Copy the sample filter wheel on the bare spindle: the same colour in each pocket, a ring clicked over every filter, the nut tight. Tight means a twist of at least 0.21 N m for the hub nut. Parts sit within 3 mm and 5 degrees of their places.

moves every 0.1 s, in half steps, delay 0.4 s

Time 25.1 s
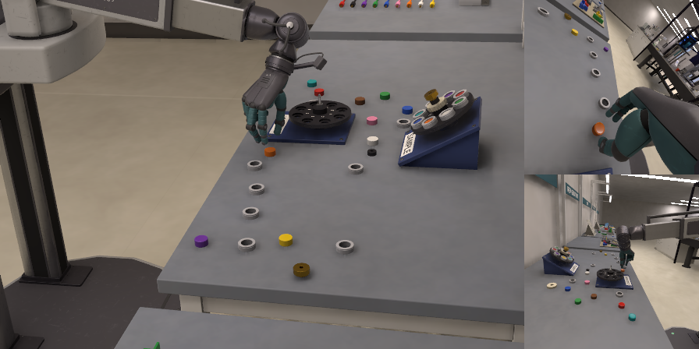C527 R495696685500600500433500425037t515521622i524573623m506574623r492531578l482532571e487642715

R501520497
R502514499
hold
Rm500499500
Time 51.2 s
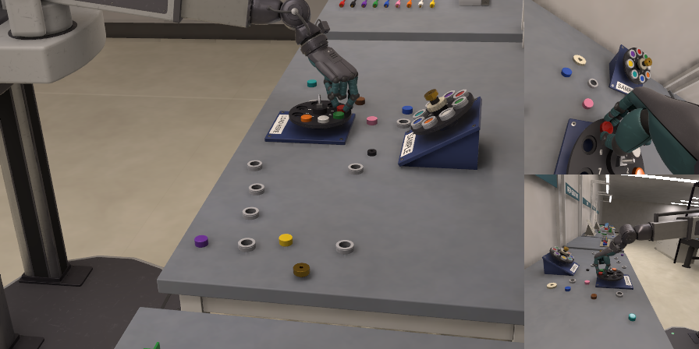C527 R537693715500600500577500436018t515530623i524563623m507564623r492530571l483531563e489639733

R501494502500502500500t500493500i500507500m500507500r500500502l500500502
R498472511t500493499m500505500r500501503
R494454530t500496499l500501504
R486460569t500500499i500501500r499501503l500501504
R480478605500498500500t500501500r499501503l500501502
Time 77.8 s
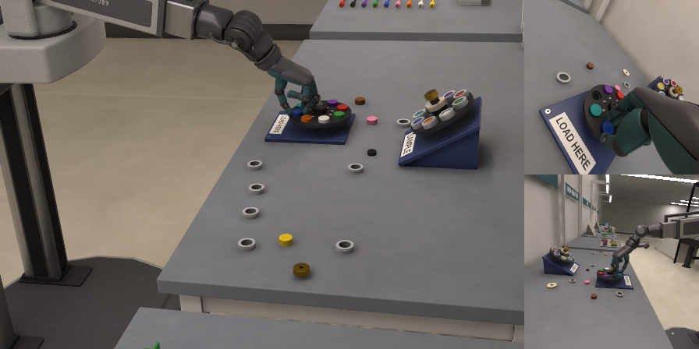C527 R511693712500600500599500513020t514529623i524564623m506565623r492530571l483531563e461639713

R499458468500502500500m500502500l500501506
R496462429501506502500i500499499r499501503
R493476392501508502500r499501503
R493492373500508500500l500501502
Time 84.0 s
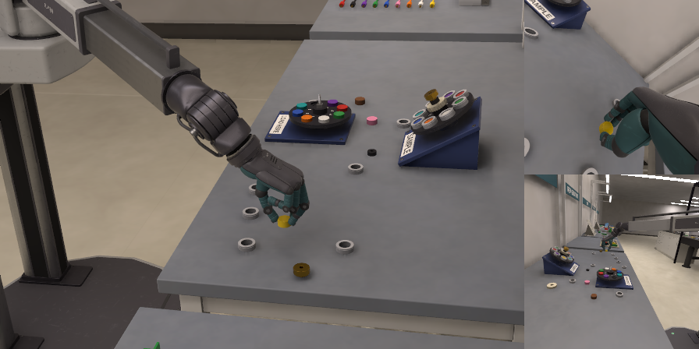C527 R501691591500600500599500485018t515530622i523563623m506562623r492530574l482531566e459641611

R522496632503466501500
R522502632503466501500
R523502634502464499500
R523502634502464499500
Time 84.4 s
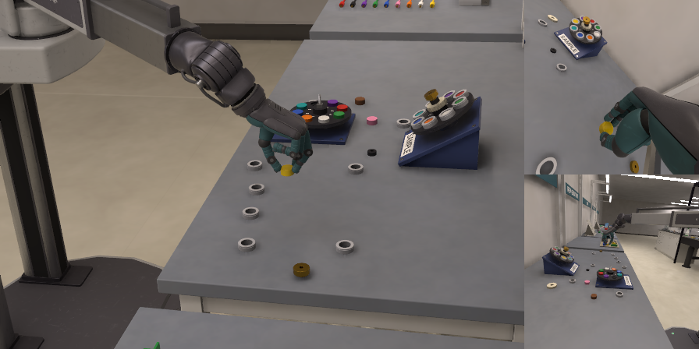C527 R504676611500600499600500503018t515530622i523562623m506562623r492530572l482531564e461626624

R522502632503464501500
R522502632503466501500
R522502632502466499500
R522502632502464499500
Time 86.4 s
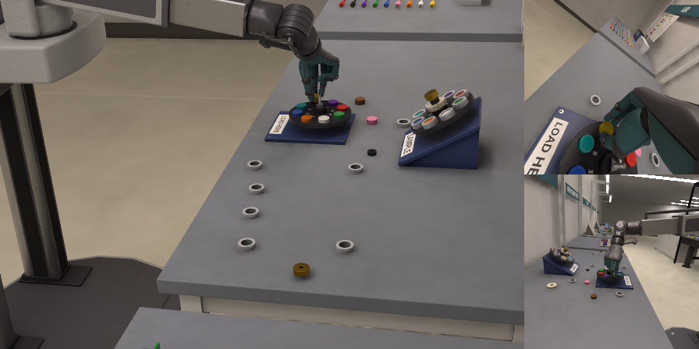C527 R522691727500600500548500588018t515529622i523562623m506562623r492530572l482531564e489637708

hold
R499500496
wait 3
R504502499
R506502498
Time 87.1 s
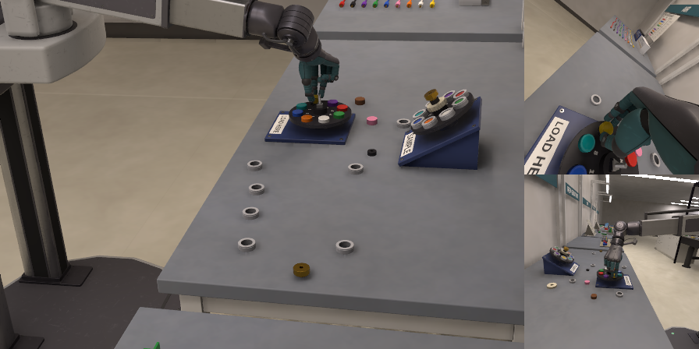C527 R522691727500600500547500588018t515529622i523562623m506562623r492530572l482531564e489638708

R505504496
R501508497
R500510500
R500508500
hold
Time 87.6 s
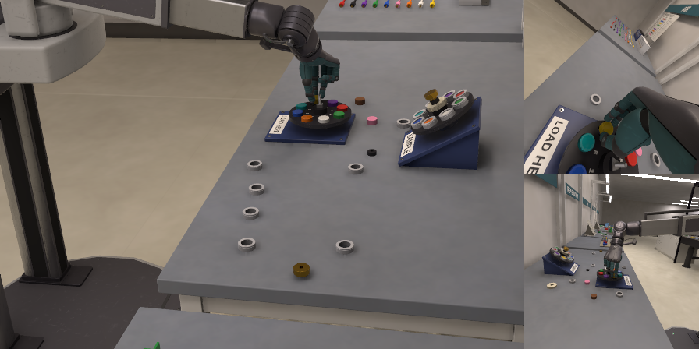C527 R522691727500600500547500588018t515529622i523562623m506562623r492530572l482531564e489638708

hold
hold
Rt499502499i500499500m500497499
R501500497500498500500t501500500i500501500m500501500r500500499
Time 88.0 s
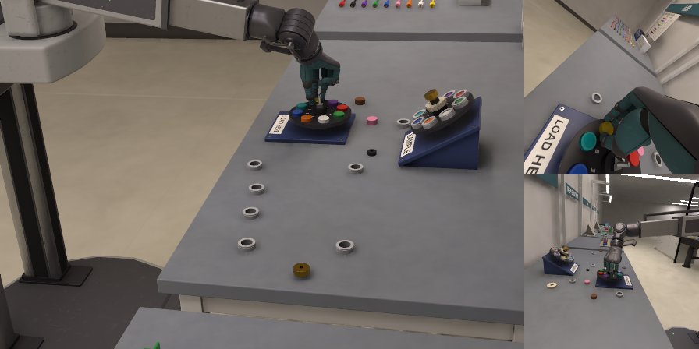C527 R522693727500600500547500588018t515529622i523562623m506562623r492530572l482531564e489639708

Rt500499500r500500499
R502500499500498500500m500501500r499500500
Rt500499500i500501500m500501500r499500500
R500500500501498502500t500499500i500502500m500502500r500499500
R499498498t500495500i500505500m500505500r501500500
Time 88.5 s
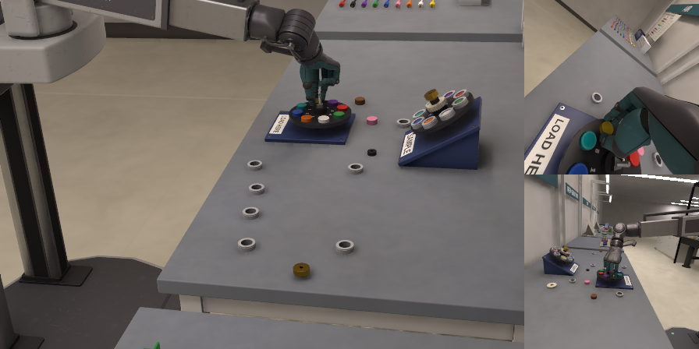C527 R522693727500600500547500588019t515528622i523563623m506563623r492530572l482531564e489640708

R501492497500498500500t500493500i500509500m500509500r500501502l500501502
R501468496t500493500i500510500m500509500r500501503
R494442489500498500500t500497500i500506500l500500502
R478428461r500501503l500501502
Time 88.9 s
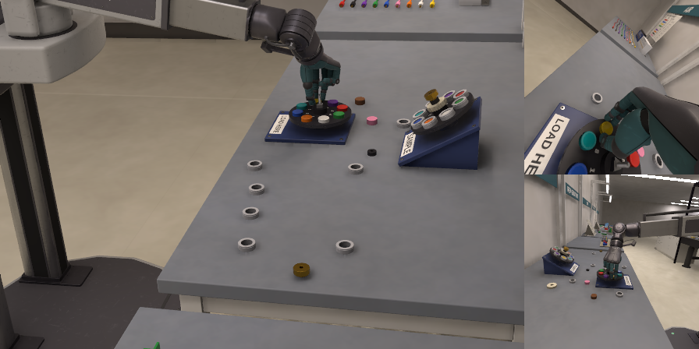C527 R522693727500600500546500589022t515527622i523565623m506564623r491529573l482531564e490639708

R460432429l500501504
R445456407502498499500l500501504
R437480395
R433494390501496502500
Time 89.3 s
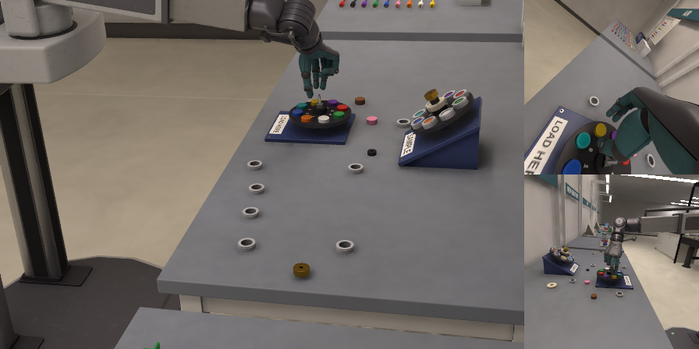C527 R521684725500600500544500590038t515521622i523574623m506574623r492530575l482532566e490634707

R432500388
R432502388499496503500
R433506390
R437524395
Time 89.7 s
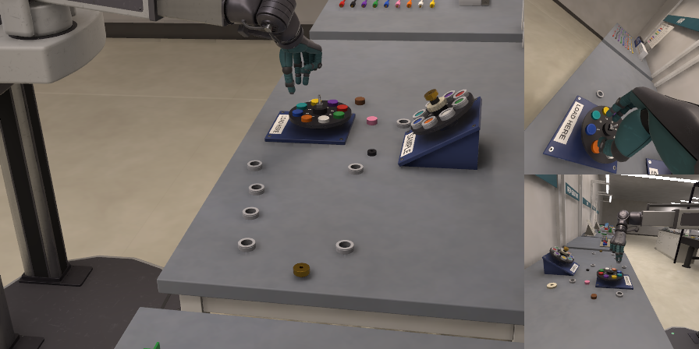C527 R510676706501600500544499590038t515521622i523574623m506574623r492531578l482532570e480626692

R443546406501498502500
R456566426
R472578451498498501500
R484574474
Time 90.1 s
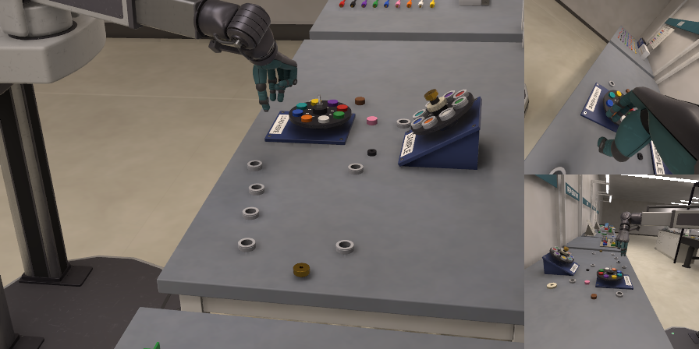C527 R495677683501600500542499591038t515521622i523574623m506574623r492531578l482532570e469626673

R494560489
R499534496
R499512498
hold
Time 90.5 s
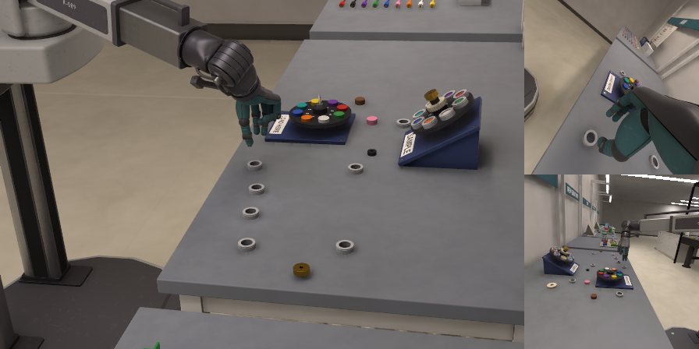C527 R487691669501600501541499591038t515521622i523574623m506574623r492531578l482532570e461636659

hold
hold
hold
R503500501
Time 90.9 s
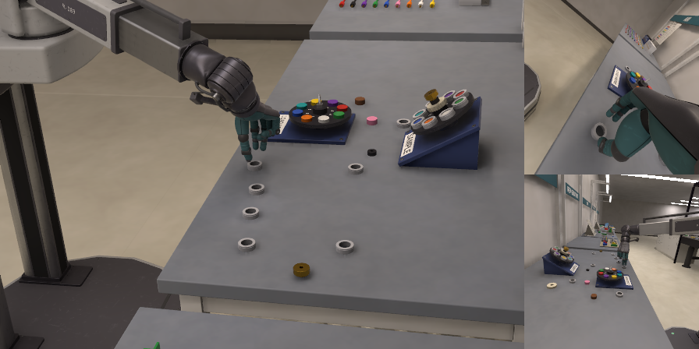C527 R486697668500600500540500591038t515521622i523574623m506574623r492531578l482532570e461643658

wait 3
R500510500
R498522501
R498528501
R500526500
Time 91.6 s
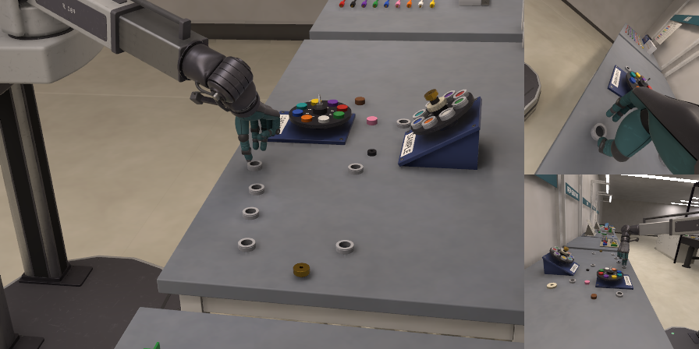C527 R486697668500600500540500591038t515521622i523574623m506574623r492531578l482532570e461643658

R502520499
R502514499
hold
R500502500
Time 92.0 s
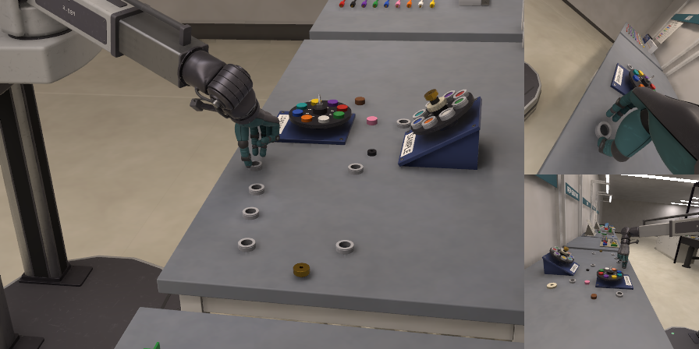C527 R486701669500600500541500591038t515521622i523574623m506574623r492531578l482532570e460646658

hold
hold
Rt500503500i500496500m500497500
Rt500506500i500493500m500494500
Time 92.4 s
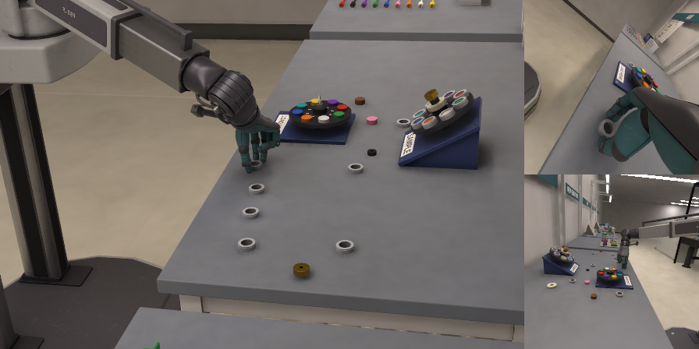C527 R486704669500600500540500591038t515521622i523574623m506574623r492531578l482532570e461649658

Ri500493500m500494500
Rt500505500i500493500m500494500
Rt500500499i500493499m500493499
Rt500504499i500497500m500497499
R502494499t500509497i500498499m500498498r500499496l501499498
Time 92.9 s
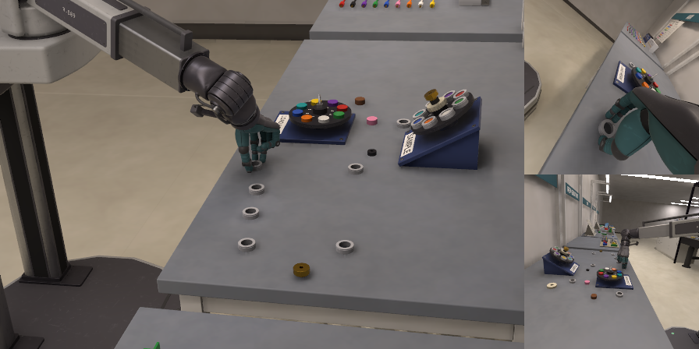C527 R486704669500600500540500591030t515525622i523569623m506570623r492531578l482532570e460649658

R502468499m500499499l501499496
R503436503i500497499m500497499r500499496
R510406516t501507499m500495499r500499496l501499496
R522392532i499495500r500499496l501499496
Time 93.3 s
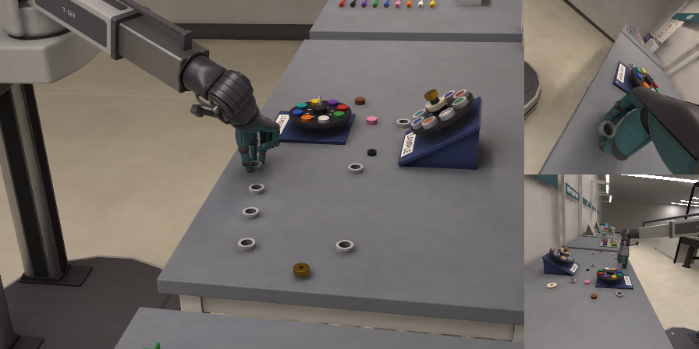C527 R486704669500600500540500591027t515524622i524565623m506567623r492531578l482532570e460649658

R541406562
R556434586m500496499r500499496l501500498
R567464603
R569488609
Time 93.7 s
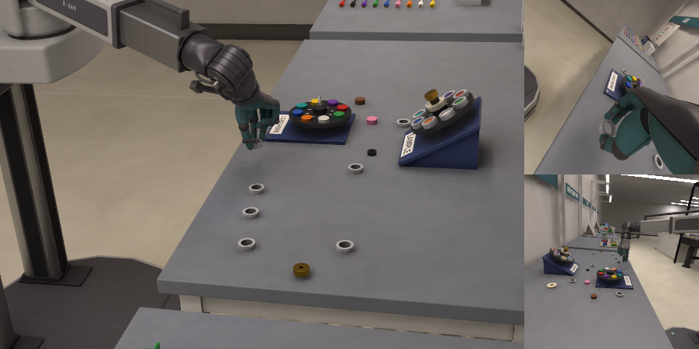C527 R487688671500600500540500591026t515526622i524566623m506568623r492530573l483531565e461638660

R573500614
R573502614502498499500i499497499r500500497
R572506612
R569514609
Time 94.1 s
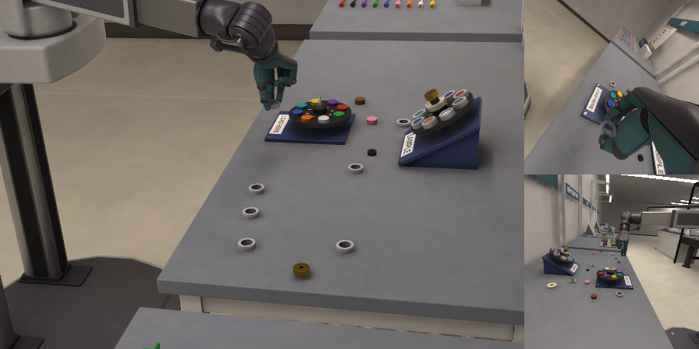C527 R499676689500600499540501592026t515525622i524565623m506567623r492529570l483531562e469625674

R559534593
R545552573
R530560547
R514556522
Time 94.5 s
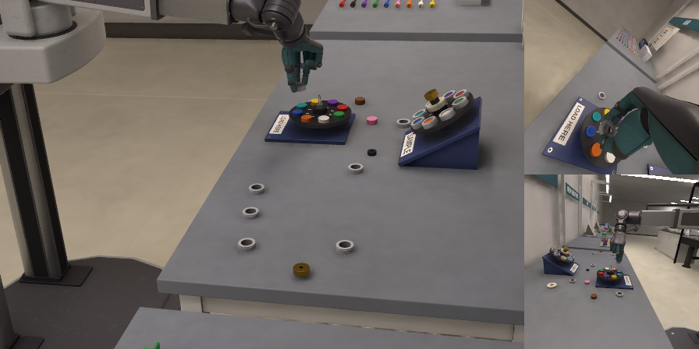C527 R514677713499600500539501592026t515525622i523565623m506567623r492529569l483531561e482625694

R505536507
R502514499
hold
hold
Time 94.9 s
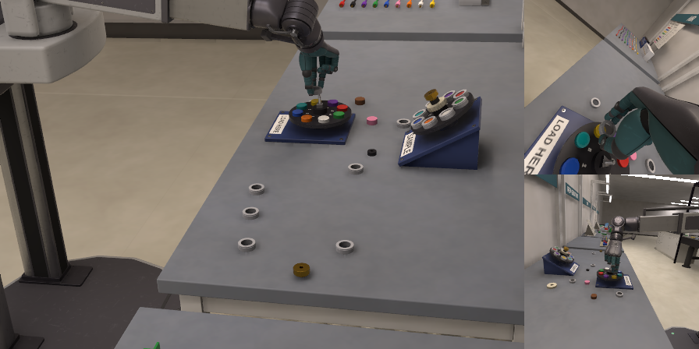C527 R522687727499600500539500592026t515525622i523565623m506567623r492529569l483531561e491633707

hold
hold
R499500498
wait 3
R499502498
R500504500
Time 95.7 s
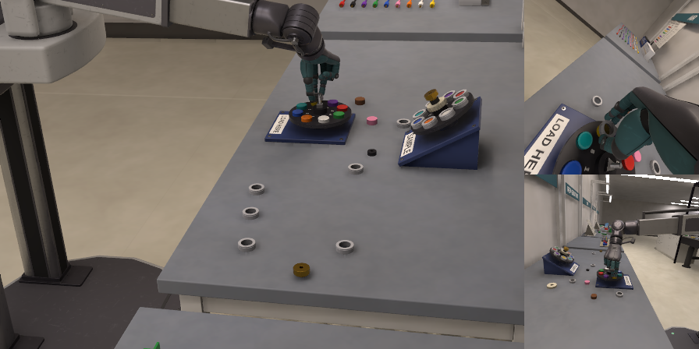C527 R522690727500600500540500592026t515525622i523565623m506567623r492529569l483531561e491637707

R500506500
R502508499
R501510497
R499512498
hold
R502502499
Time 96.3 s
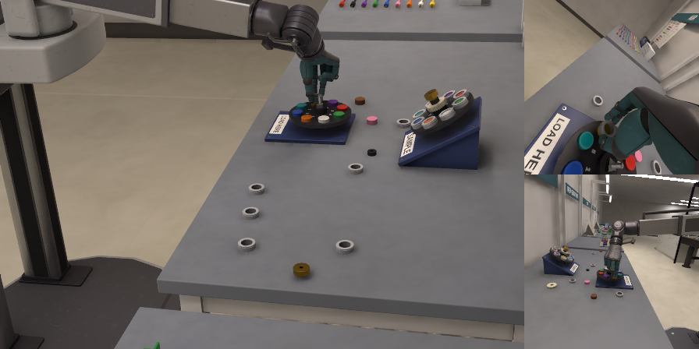C527 R522691727500600500540500592026t515525622i523565623m506567623r492529569l483531561e491638707

hold
hold
Rt501506498i500498499m500498499
R499500498500502500500t500502500i500499500m500499500r500500499l500500501
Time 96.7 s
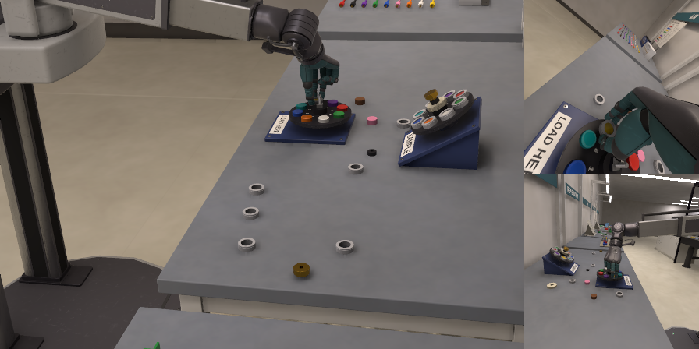C527 R522693727500600500540500592026t515525622i523565623m506567623r492529569l483531561e491639707

Rt500499500i500501500m500501500r500501500l499500500
R502502499500502500500r499500500l501500500
R502502499500502500500t500499500i500501500m500501500r500499500l501500500
R502500499500502500500t500499500i500501500m500501500r500499500l501500500
R499498498500502500500t500497500i500503500m500503500
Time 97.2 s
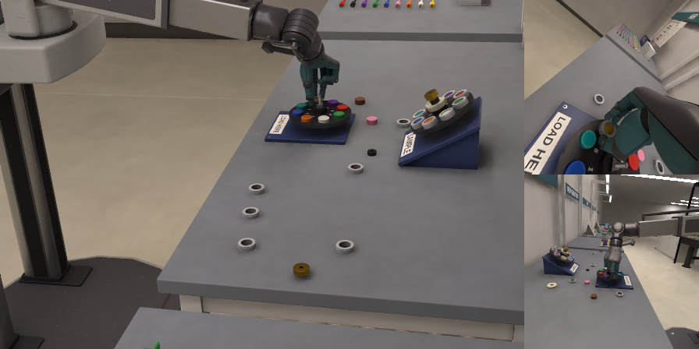C527 R522693727500600500540500592027t515525622i524565623m506568623r492529569l483530561e491639707

R499492498500502500500t500494500i500508500m500506500r500501502l500500502
R501466497t500492500i500511500m500509500r499502505l500501505
R502442499t500492499i500511499m500509499
R502434499500496500500t500495499r499502504
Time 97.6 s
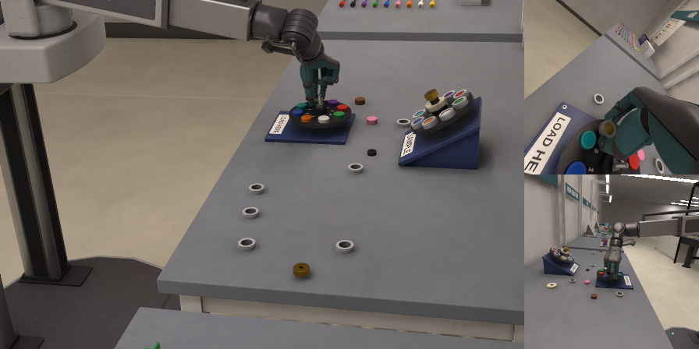C527 R522693727500600500542500591030t515523622i524567623m506569623r492529569l483530561e491639707

R500442500500494500500t500499500m500503500r500501503l500500502
R501464497l500501502
Rr500500502l499501505
hold
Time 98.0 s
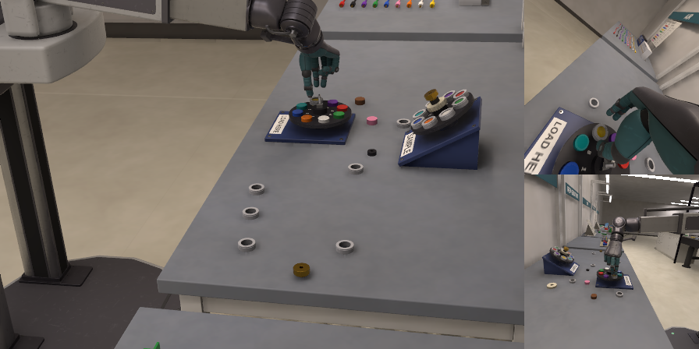C527 R522684727500600500542500591049t515515622i524578624m506579623r491530574l483531565e490634708

Rr500500501l500501502
Rl500501501 B501500500
B507495500
B518486500
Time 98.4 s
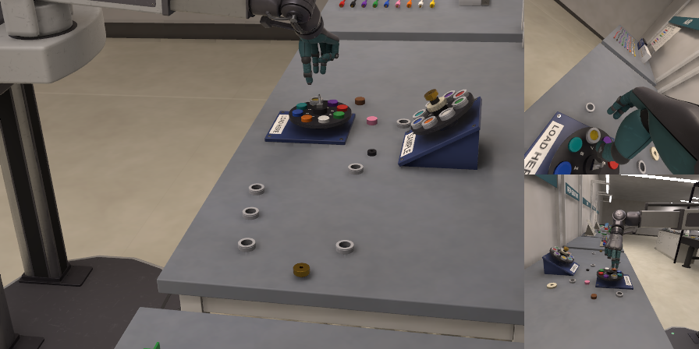C527 R522678727500600500540500592051t515515622i524581623m506581623r491531577l482532569e491627707

B525480500
B524482500
R500500500 B514490500
hold
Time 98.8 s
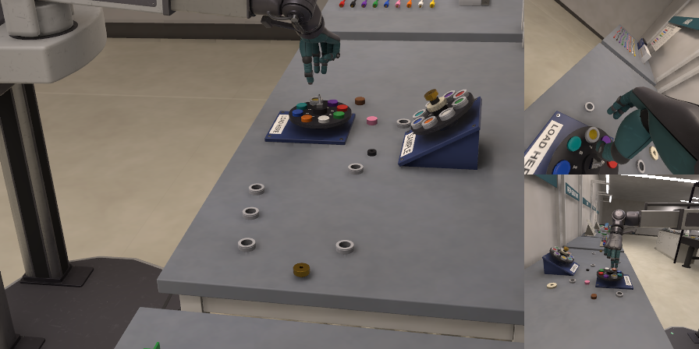C527 R523678726501600500540500592051t515515622i524581623m506581623r491531578l482533570e492627706

hold
hold
hold
R534496494500510500500i500498501m500498500
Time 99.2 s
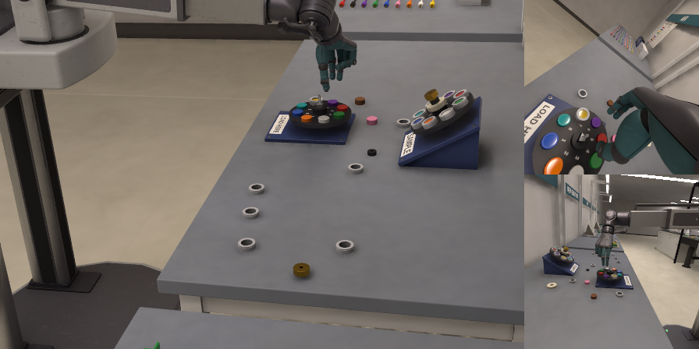C527 R531679717500600500540500592051t515515622i524581623m506581623r491531578l482533570e499627698

R569490492500520500500t500504500i500494501m500495500
R604492488500530500500i500495500m500494500
R620500484500536500500i500499500
R626516484500536500500t500502500i500498500
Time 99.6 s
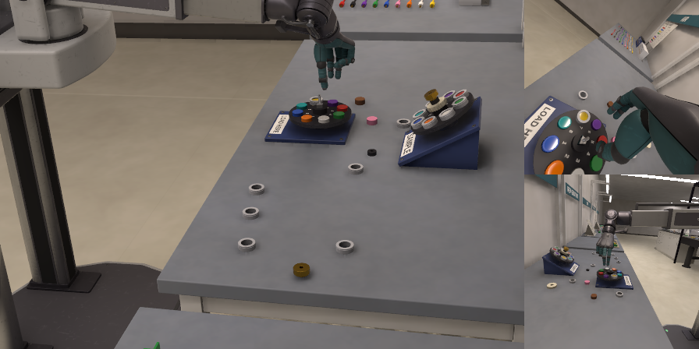C527 R531678718500600500540500591051t515515622i524581623m506581623r491531578l482533570e499627698

R621536486499536498500
R594562490499528498500t500502500
R566578493499520498500
R537578497499512498500
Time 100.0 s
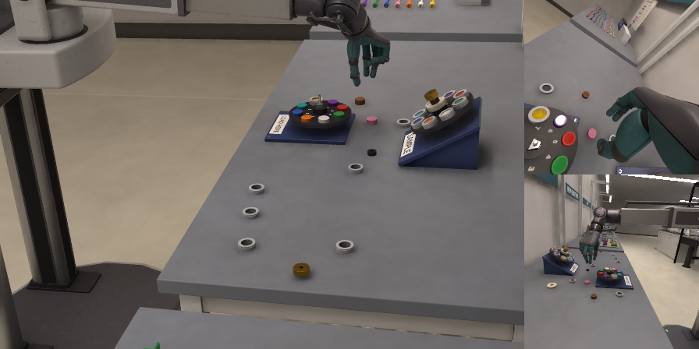C527 R553677715499600500560500580042t515518622i524576623m506575623r491531578l482533570e513626697

R516566498
R504540499
hold
hold
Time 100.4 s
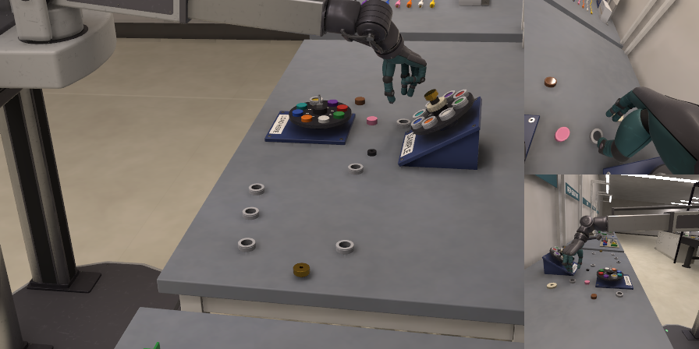C527 R571690713499600500573501568039t515520622i524574624m506574623r491531578l482533570e529636698

hold
R501510496
R499522492502502499500
R500526494
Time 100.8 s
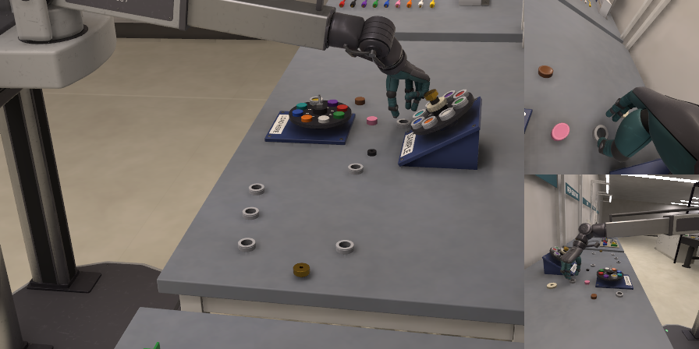C527 R572697713499600500574501567039t515520622i524574624m506574623r491531578l482533570e530644698

R499524496
R499520498
R499514498
R500508500
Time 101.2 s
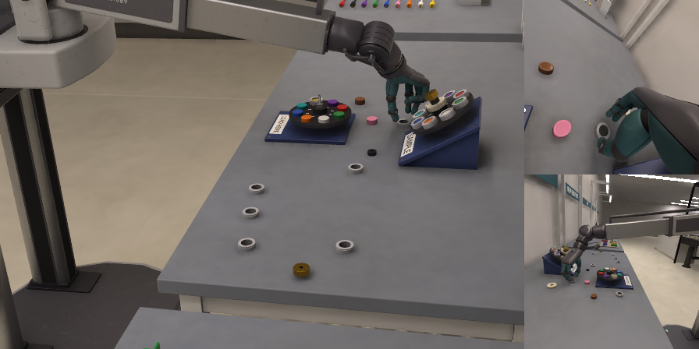C527 R572700712500600501575500567039t515520622i524574624m506574623r491531578l482533570e530646697

R500502500
hold
hold
Rt500502500i500492500m500498500
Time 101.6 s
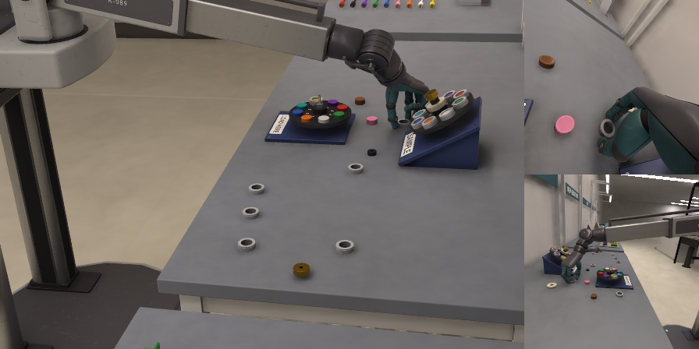C527 R572704712500600501575500567039t515520622i524574624m506574623r491531578l482533570e530650697

Rt500505500i500489500m500494500
Rt500505500i500489499
Rt500506500i500491499m500494500
Rt500500499i500498500m500494500
Rm500494500
Rm500494500
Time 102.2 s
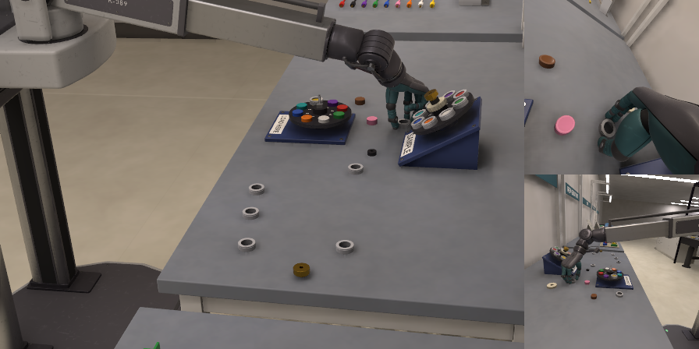C527 R572704712500600501575500567033t515522622i524568624m506572623r491531578l482533570e530650697

Rt501507499i499497499m500499499
R501494497t501511498i499495499m500498498r500499496l501499497
R499468498
R496440499t500509498r500499496l502499496
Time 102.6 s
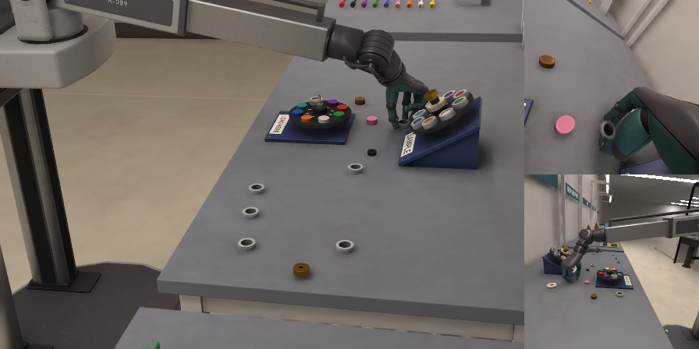C527 R572704712500600501575500567028t515522622i524564623m506565623r491531578l482533570e530650697

R473424501500502500500t500508499r500499496l501499496
R448422504500504500500r500499496
R427442505500506500500r500499496l501500497
R419466506500506500500r500499496l501500498
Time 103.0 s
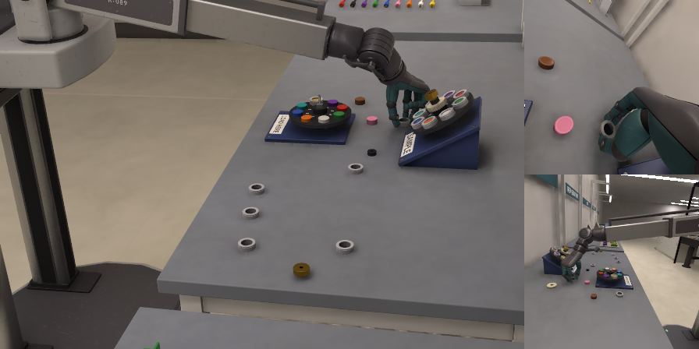C527 R572701712500600501575500567026t515523622i524564623m507565623r492531576l482532568e530647697

R417488506500506500500
R417500506501506502500
R424506506501506502500
R434512505t501508498r500500498l501500500
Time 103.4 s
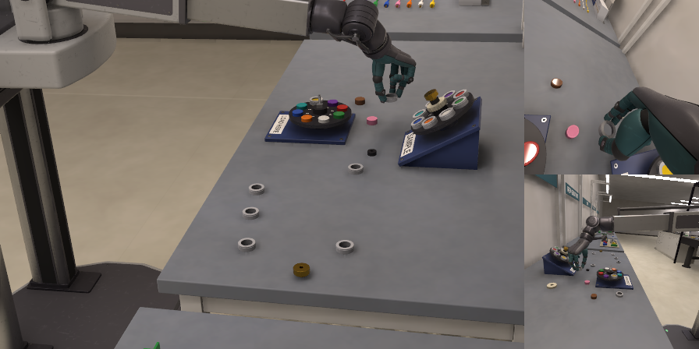C527 R562687713500600500576500565026t514523622i524563623m507565623r492529572l483531563e519634698

R450522503501504502500
R467528501
R483520500
hold
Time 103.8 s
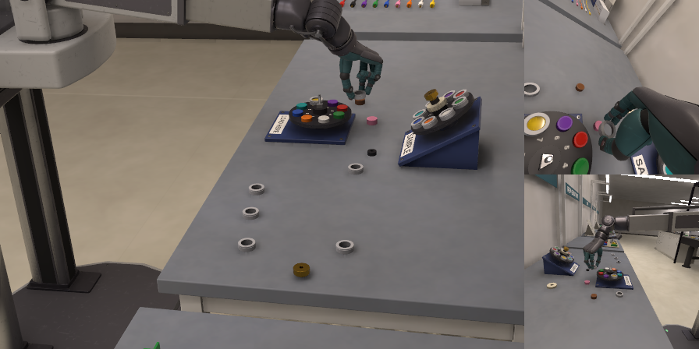C527 R545685715501600500579499561026t514523622i524563623m507565623r492529570l483531562e501633701

hold
hold
R503502501
R503504503
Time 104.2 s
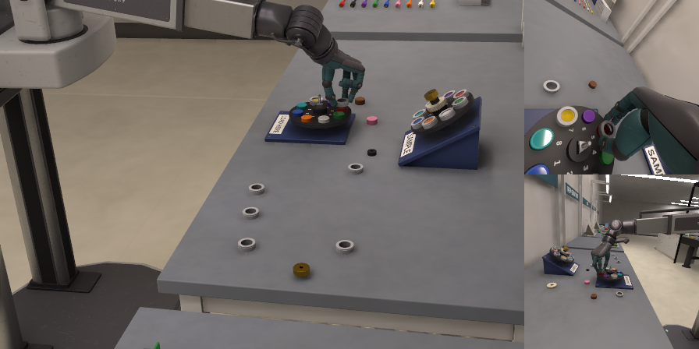C527 R537690715500600501580500559026t514524622i524563623m507565623r492529569l483531561e493637702

R503506503
R503508501
R502510499
R501510497
hold
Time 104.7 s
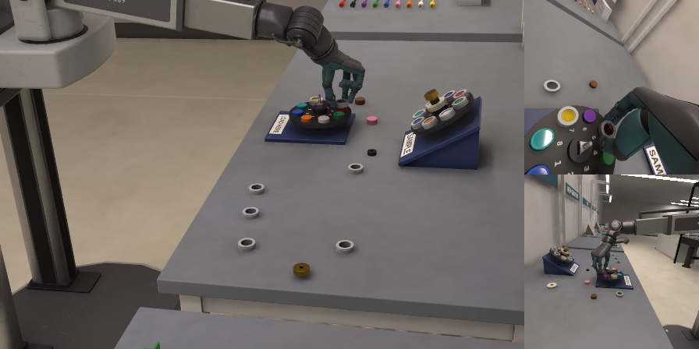C527 R537690716500600501580500560026t514524622i524563623m507565623r492529569l483531561e493637703

R500502500
R500500500
hold
Rt501506499i500496499
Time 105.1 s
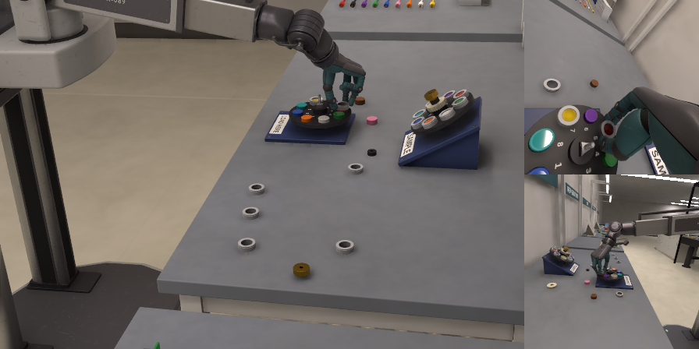C527 R537692716500600501580500560026t514524622i524563623m507565623r492529569l483531561e494639703

Rt500502500i500499500m500499500r500500499
R501500497500502500500t500499500i500501500m500501500r500500501
Rr499500500
R500500500500502500500t500499500i500501500m500501500r500500499
R500500500500502500500t500499500i500501500m500501500r500500499
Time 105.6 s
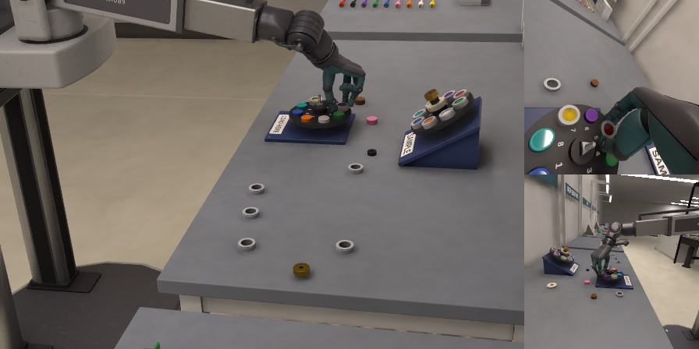C527 R537693716500600501580500560026t514523622i524563623m507565623r492529569l483531561e494639703

R500500500500502500500t500497500i500503500m500503500
R501498497500502500500t500495500i500510500m500507500r500501502l500500502
R500494500t501497500i500511500r500501503l499501504
R497476510500502500500t501500500i500508500r499500504l499501505
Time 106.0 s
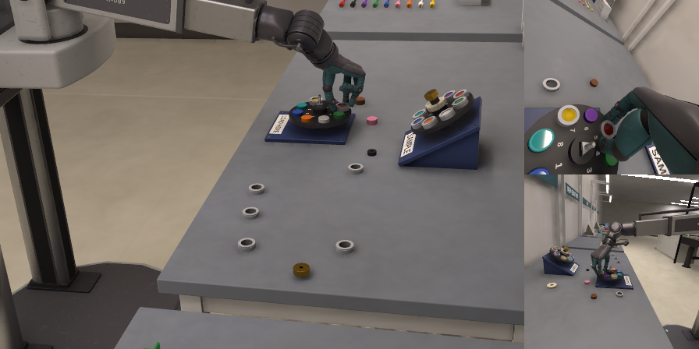C527 R537693716500600501581500559029t514522622i524565623m507567623r492529570l483531561e493639703

R490458525t501502500r499500504l499501505
R474462558i500500499r499501503l500501502
R460478591500502500500i500498499r500501502l500501502
R453496606t500501500r500501502l500501502
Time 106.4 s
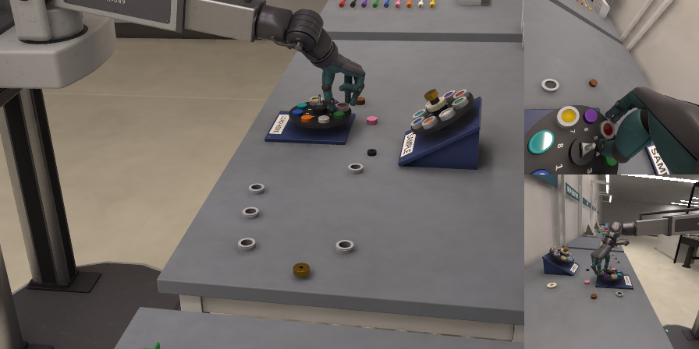C527 R537692716500600500582500557040t514518623i524573624m507573623r492530571l483531563e493639704

R455508605500502500500r500501502
R460526591500502500500l500500502
R468542571l500500502
R480552545
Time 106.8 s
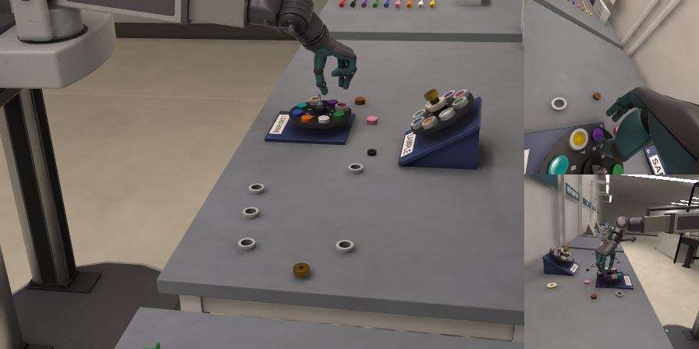C527 R532685728500600500583500556040t515520622i524575623m507574623r491530576l482532567e487633714

R489548523
R496530508
hold
hold
